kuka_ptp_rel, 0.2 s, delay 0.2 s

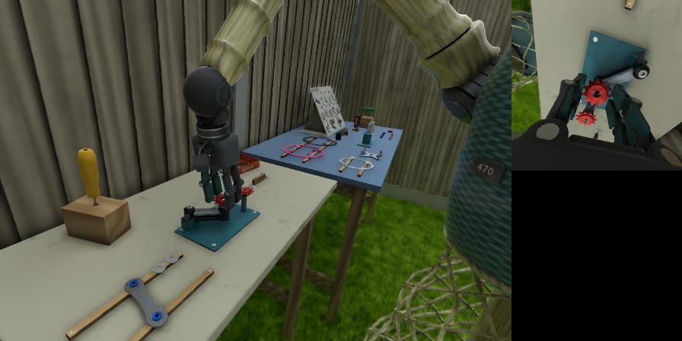R joints 134 11 27 109 -47 -51 -7, 665 -111 93, -11 -18 -98, 85 -52 0, 45. Torso joints 593. Camera 609 415 369, -2 -93 -38, -100 0 6

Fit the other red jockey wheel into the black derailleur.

PTP_REL {A1 -0.18, A2 -0.07, A3 -0.09, A4 -0.10, A5 -0.05, A6 0.14, A7 -0.01}
GRIP(38.1)
